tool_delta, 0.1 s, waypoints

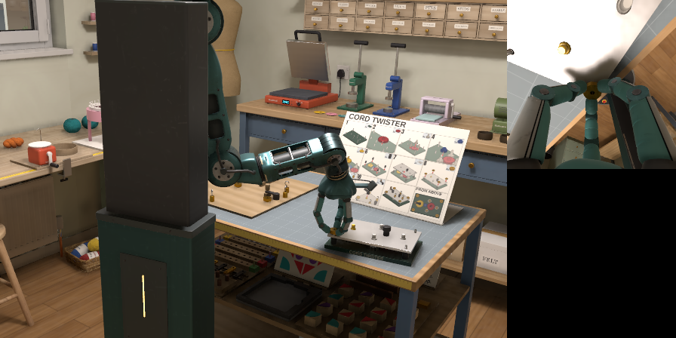R 229 595 1428, 0 100 -1, -47 -1 -88, 18, tips 0 -16 151, 16 9 152, -15 9 152. Base. Camera 651, 1 29 96, 100 -2 0

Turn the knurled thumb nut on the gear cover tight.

R501501499500501552513t500534477i460477463m539477465 B500500499
